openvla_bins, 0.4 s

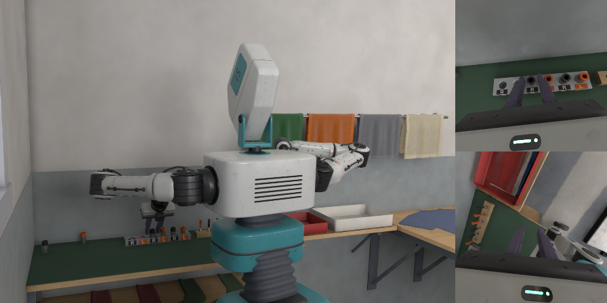R 193 228 1713, -7 96 25, 65 24 -72, 34. L -317 332 1776, -27 70 66, 91 -3 41, 35. Base. Camera 609, 2 -99 -13

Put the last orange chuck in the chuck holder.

128 128 128 128 128 128 68 130 109 118 128 128 128 70 128 128 128
